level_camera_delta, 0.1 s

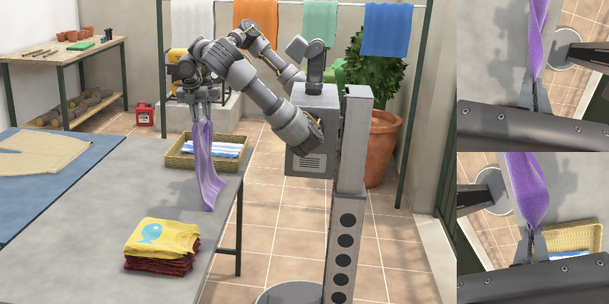R -77 620 1953, 10 99 -5, -98 10 17, 6. L -113 561 1747, 13 99 11, 98 -10 -19, 4. Base. Camera 923, 1 37 93, 100 -1 0

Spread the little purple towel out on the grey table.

R476519504500500500499 L472521505500500500496 B500500500
